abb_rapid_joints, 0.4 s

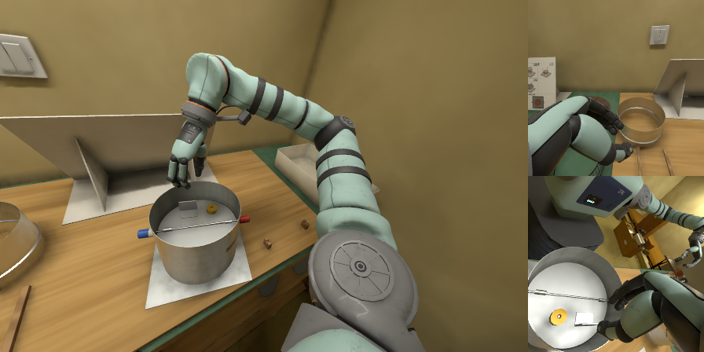R joints 89 87 -53 107 -78 103 87, 428 -242 213, 7 -6 -100, -28 96 -8, 27, tips 13 20 105, 18 60 105, 4 60 106. L joints 59 94 -19 120 118 -69 90, 487 223 262, 3 -65 -76, -99 -10 5, 22, tips 13 -23 104, 18 -57 105, 4 -58 105. Torso joints 181. Base. Head -53 30. Camera 156 -73 464, 41 -70 -59, -79 -60 17
T_ROB_R: MoveAbsJ [88.9,87.4,-53.4,107.3,-78.2,102.8,87.2], vmax, fine, tool0;
T_ROB_R: g_MoveTo 27.4;
T_ROB_R: Set_thumb [13.0,19.8,104.5];
T_ROB_R: Set_index [17.7,59.7,105.4];
T_ROB_R: Set_middle [3.7,59.9,105.5];
T_ROB_L: MoveAbsJ [58.9,93.9,-18.7,120.4,117.9,-68.6,89.7], vmax, fine, tool0;
T_ROB_L: g_MoveTo 21.8;
T_ROB_L: Set_thumb [12.8,-23.2,103.9];
T_ROB_L: Set_index [17.6,-57.0,104.7];
T_ROB_L: Set_middle [3.8,-58.3,104.9];
Set_torso [181.5];
Set_base [0.0,0.0,0.0];
Set_head [-53.4,29.7];

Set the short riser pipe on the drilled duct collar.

T_ROB_R: MoveAbsJ [92.1,78.2,-53.7,103.0,-83.5,97.2,94.7], vmax, fine, tool0;
T_ROB_R: g_MoveTo 27.9;
T_ROB_R: Set_thumb [13.1,19.3,104.6];
T_ROB_R: Set_index [17.7,59.6,105.4];
T_ROB_R: Set_middle [3.7,60.1,105.6];
T_ROB_L: MoveAbsJ [62.1,79.4,-21.6,111.8,113.6,-74.2,60.8], vmax, fine, tool0;
T_ROB_L: g_MoveTo 27.4;
T_ROB_L: Set_thumb [12.8,-19.2,104.9];
T_ROB_L: Set_index [17.6,-59.6,105.7];
T_ROB_L: Set_middle [3.8,-59.3,106.0];
Set_head [-53.3,29.7];
